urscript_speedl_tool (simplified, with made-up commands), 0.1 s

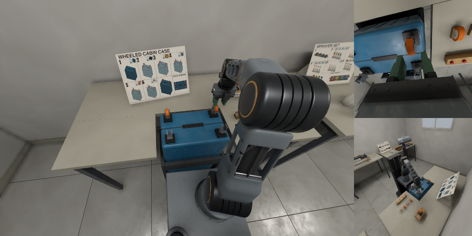R 220 466 470, -1 100 0, 99 1 13, 37. Base. Head -5 52. Camera 609, 0 79 62, 100 0 0

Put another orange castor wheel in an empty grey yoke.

speedl(in_tool([-0.004, 0.242, 0.007, 0.00, 0.00, 0.00]), a=5)
rq_move(155)
set_base([0.000, 0.000, 0.00])
set_head([0.00, 0.00])
